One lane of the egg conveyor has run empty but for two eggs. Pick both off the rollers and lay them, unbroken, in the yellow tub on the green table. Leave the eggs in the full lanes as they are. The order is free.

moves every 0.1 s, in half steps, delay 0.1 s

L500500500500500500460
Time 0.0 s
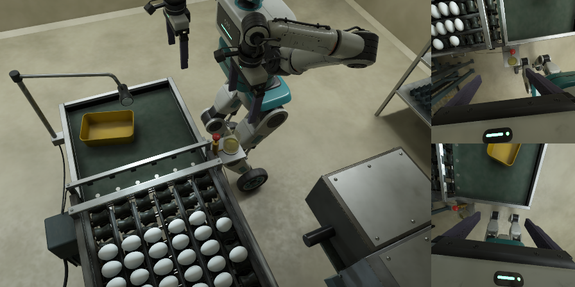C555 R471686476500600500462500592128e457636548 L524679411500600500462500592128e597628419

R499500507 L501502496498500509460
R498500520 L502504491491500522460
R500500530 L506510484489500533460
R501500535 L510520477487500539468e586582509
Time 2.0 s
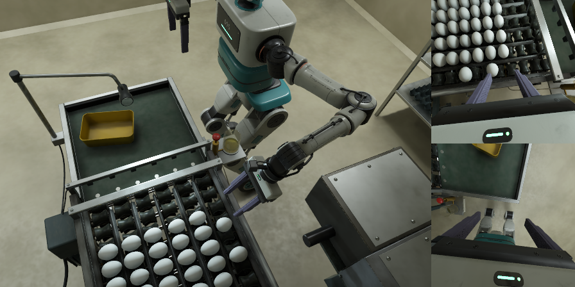C555 R470686497500600500462500592128e451637568 L516727345451586486463494592067e607673402

L488516393499498480500
L512510396501500472500
L533508409503498463500
L547506435505498464500
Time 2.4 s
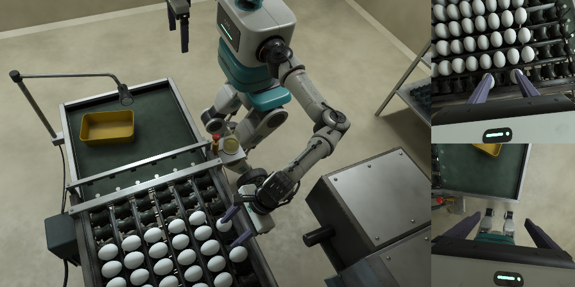C555 R470686497500600500462500592128e451637568 L517729325465593487463499593067e590678393

L549504460505498470500
L537502479503496479500
L521502492503496487500
L510502498
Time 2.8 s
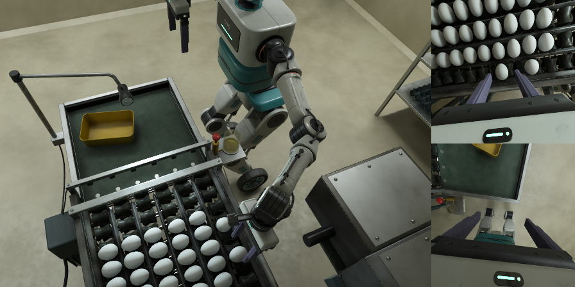C555 R470686497500600500462500592128e451637568 L525730317484598490462503592067e572681388

L503500500500500497500
L501500501
hold
L500506500500500500497
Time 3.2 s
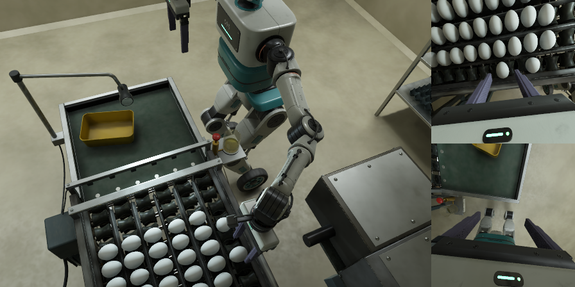C555 R470686497500600500462500592128e451637568 L526730317486598490462504592067e571681388

L497524497
L494542495
L493550493501498501497
L493548493500498503497
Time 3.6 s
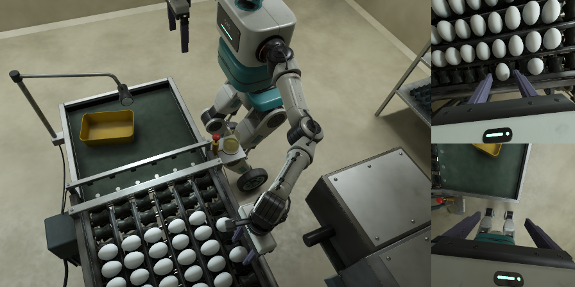C555 R470686497500600500462500592128e451637568 L525736316486599490462504592063e571683388

L494534498499500501497
L499518499500500500497
L499506499500500500497
L499502499500500500497
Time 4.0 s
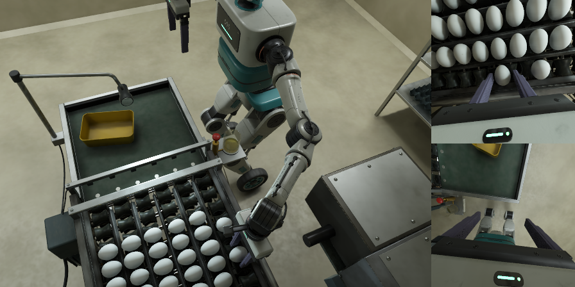C555 R470686497500600500462500592128e451637568 L524743316485598490461503592057e570685388

L500500500500500500497
L500500500500500500497
L500500500500500500497
L501500499500500500497
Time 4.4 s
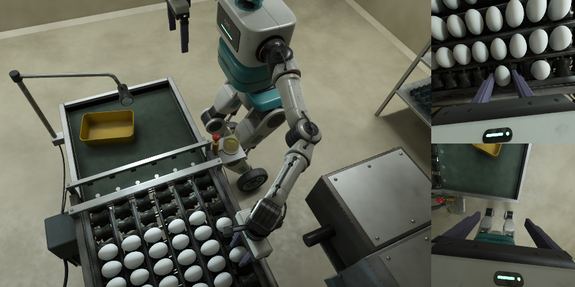C555 R470686497500600500462500592128e451637568 L524742316485598491461503592051e570685388

L501500499500500500497
L500500500499500499497
L500500500499500499497
L500500500500500500497
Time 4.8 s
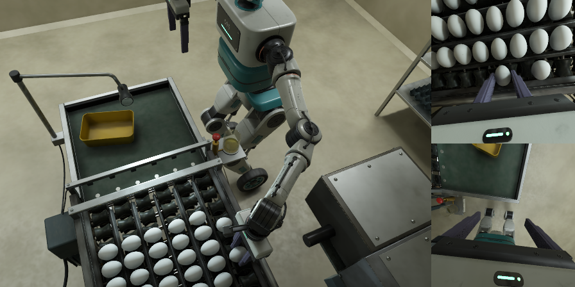C555 R470686497500600500462500592128e451637568 L524742315485598490461504592045e570685388

L499502501501500501497
hold
L499500501500500500497
hold
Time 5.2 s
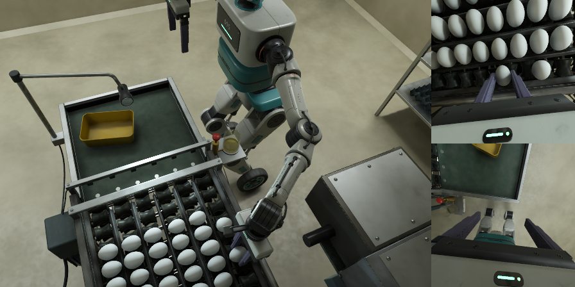C555 R470686497500600500462500592128e451637568 L524742315485598490461503592044e570685388

hold
L499476501
L495448503500500500497e491482498
L478424513e487476497
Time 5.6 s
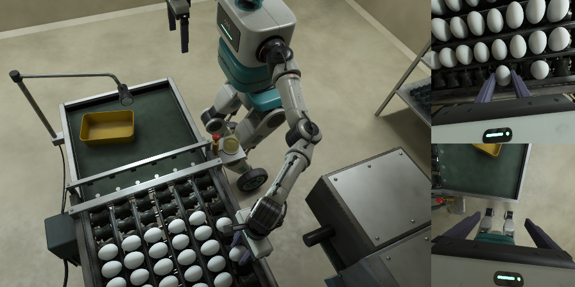C555 R470686497500600500462500592128e451637568 L524739316485598490461504592044e570684388

L461418529
L447432551
L438452570
L437468583
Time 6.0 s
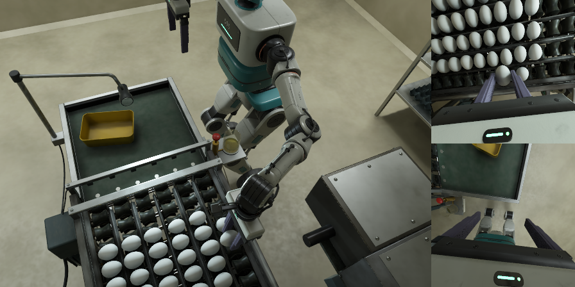C555 R470686497500600500462500592128e451636568 L514723324485598489461504592044e568680387

L437478589501502501500
L436484590502502504500
L435488589502502507500
L435492592502504510500
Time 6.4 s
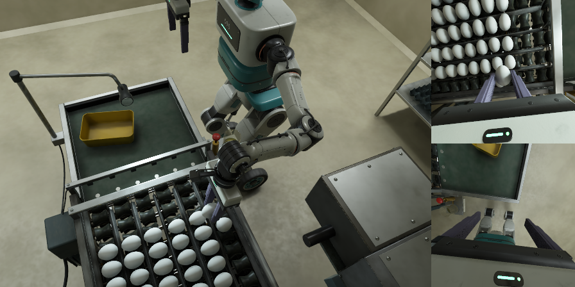C555 R470686497500600500462500592128e451636568 L501718343484598489462504592044e570681387

L434494593501508514500
L432494592500508516500e506498500
L432494592500508516500e500496497
L431494594500508518500
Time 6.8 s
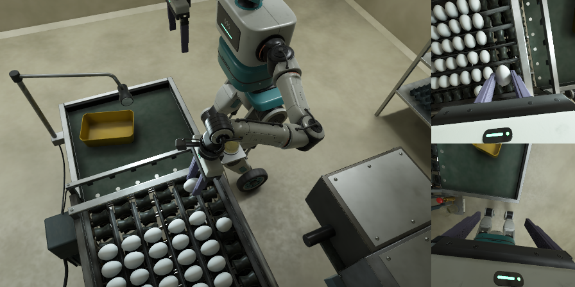C555 R470686497500600500462500592128e451637568 L484717365473595489466502594044e571681388

L431494594500510518500
L434494593500510518500
L434494593498510520500
L432492592497510521500
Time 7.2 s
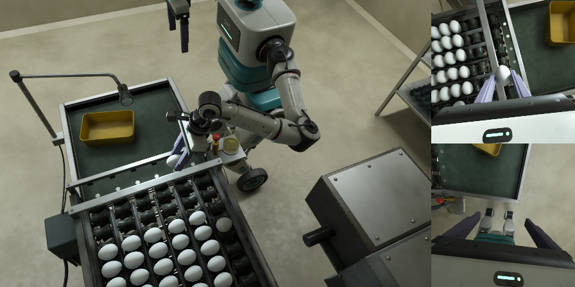C555 R470686497500600500462500592128e451637568 L471716383461591489472499596044e568682387

L432492592498510520500
L432494592498510520500
L433494591498510520500
L433498591498510520500e449512503
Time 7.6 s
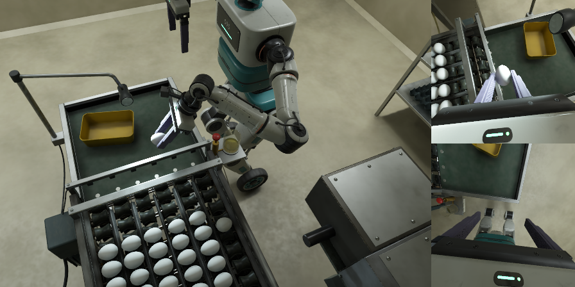C555 R470686497500600500462500592128e451637568 L456714403446584491479498598044e560685387

L433502591500510518500e440510508
L432508589498508517500e434516511
L432516586498508517500e432524517
L430528582498508514500e432526520
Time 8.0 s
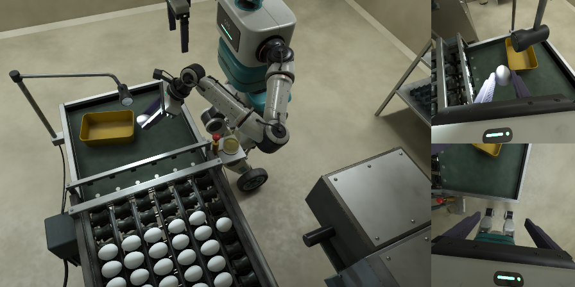C555 R470686497500600500462500592128e451637568 L442715423435576493486497599044e547688389

L432540576499506513500
L433550566499504510500
L438560558
L453556541
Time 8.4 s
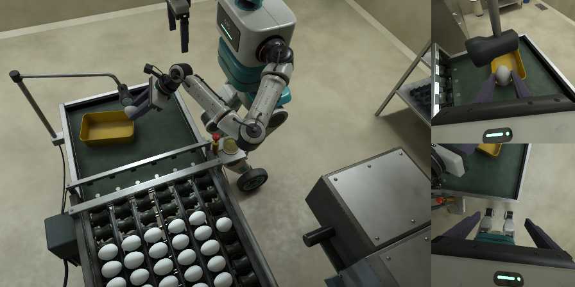C555 R470686497500600500462500592128e451637568 L427725439429571495490497599044e532694394

L469544526
L482528511
L490516505
hold
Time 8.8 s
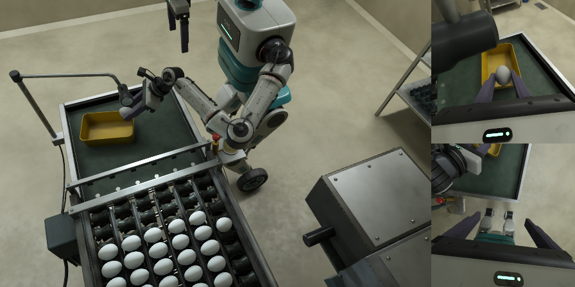C555 R470686497500600500462500592128e451637568 L420733444429571495490497599044e524700399

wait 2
L500500500
L497504500
L479522497
L458542493499502501500
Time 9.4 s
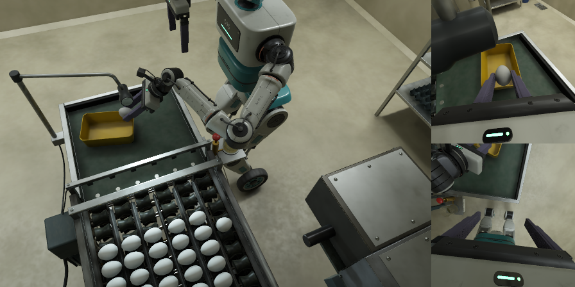C555 R470686497500600500462500592128e451637568 L420734444429571495490497599044e524701400

L439560491
L432570493
L437564495e469522532
L449550498e473512527
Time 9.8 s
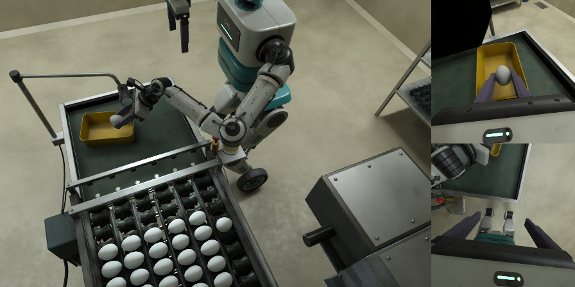C555 R470686497500600500462500592128e451637568 L408746443429570496491497600044e518706405

L464530498
L482518500501500501513
L493508499
hold
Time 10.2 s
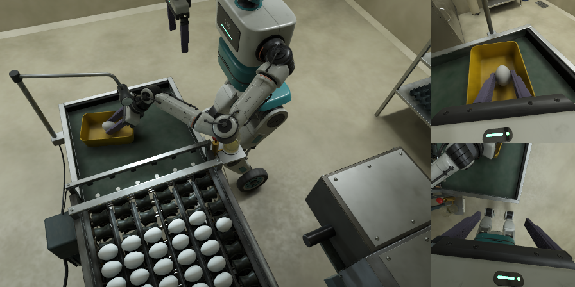C555 R470686497500600500462500592128e451637568 L400754443429570496491497600044e514708410

hold
hold
hold
hold
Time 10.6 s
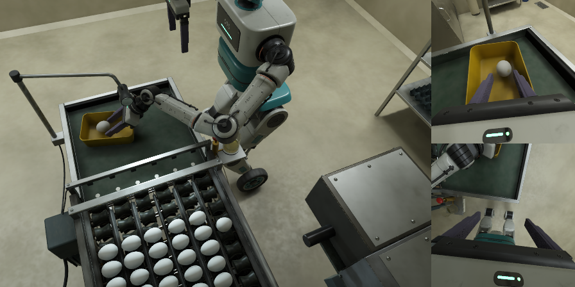C555 R470686497500600500462500592128e451637568 L399754442429570496491497600057e514708410

hold
hold
L517482502
L538462502
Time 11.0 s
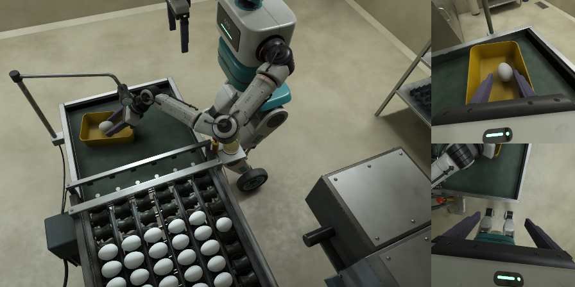C555 R470686497500600500462500592128e451637568 L399754442429570496491497600057e514708410

L557442502
L571432504
L580432506500498494500
L587436505501496490500e528460469
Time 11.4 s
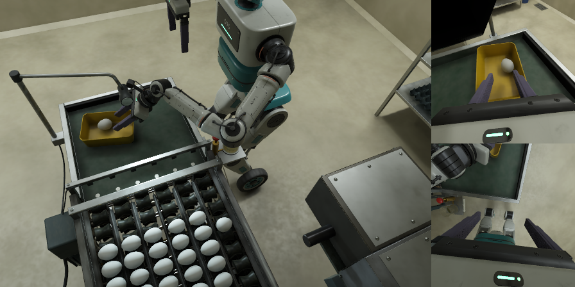C555 R470686497500600500462500592128e451637568 L411743443428570496491497600057e521705403

L591442497503496487500
L594446487503494484509
L592450474502492483500
L591456463503492481500
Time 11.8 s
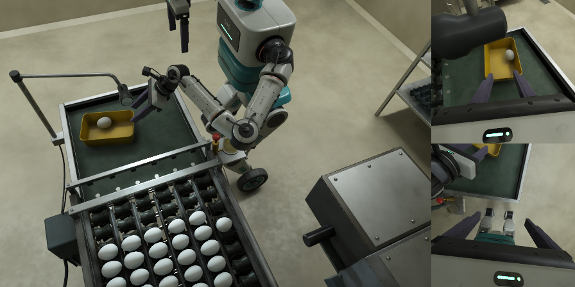C555 R470686497500600500462500592128e451637568 L431730442434575494487496599057e528697396

L590464449504492480500
L587472438504490480500
L582480428504490480500
L576484420503490479500
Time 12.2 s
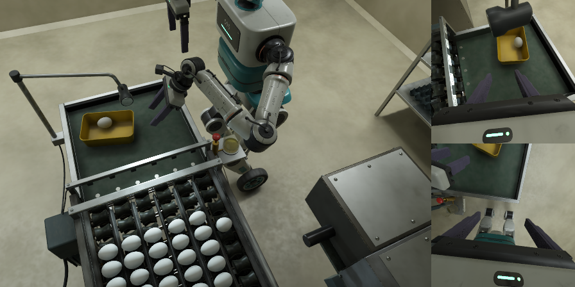C555 R470686497500600500462500592128e451637568 L450722432445583492480496598066e540690390

L571490413503490479500
L565496411504490480500e563478492
L564498410504490480500e558480495
L562498408504492480500e549484498
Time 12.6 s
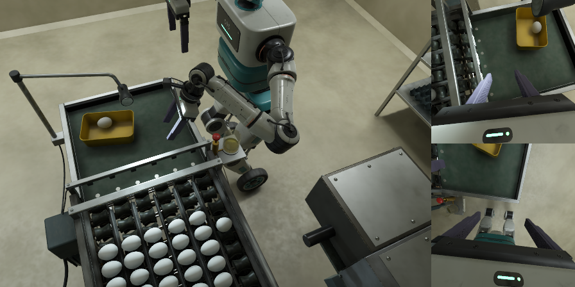C555 R470686497500600500462500592128e451637568 L466719413459591491472497596066e556685387

L562498408503492481500
L561498410502492483500
L561498410500492484500
L561496410502492486500
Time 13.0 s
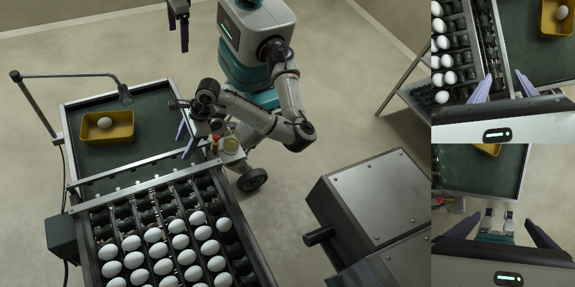C555 R470686497500600500462500592128e451637568 L479719394472596492466498594066e567683387

L561496410501494490500
L558498410498496493500
L558502410498498496500
L558508410
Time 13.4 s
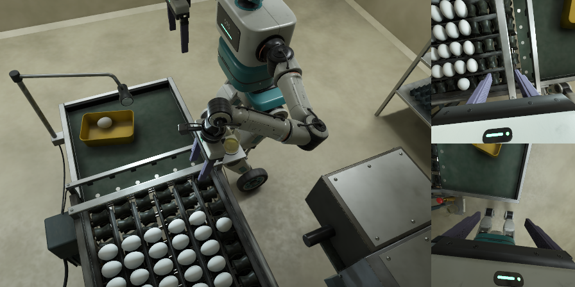C555 R470686497500600500462500592128e451637568 L492718374480598492462499593066e575681388

L558514410
L558518413
L557526417
L555534423
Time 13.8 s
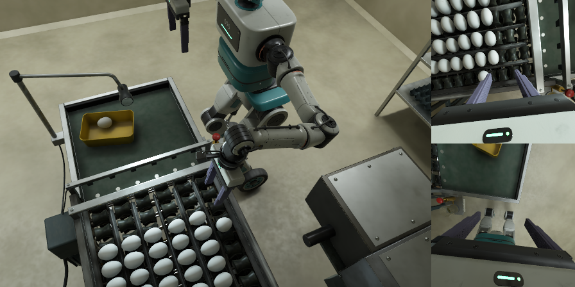C555 R470686497500600500462500592128e451637568 L505721354481598493462499593066e582680390

L543536442
L529530461
L516520479
L508512491
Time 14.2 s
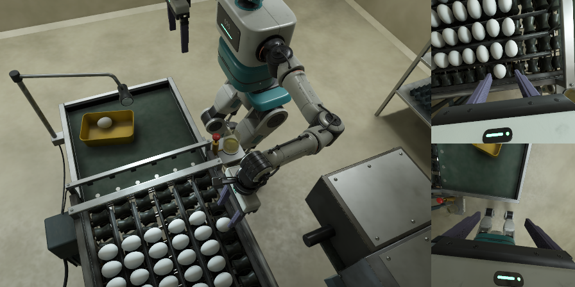C555 R470686497500600500462500592128e451637568 L515728341481598493462500593066e586679391

L503506497
hold
hold
hold
hold
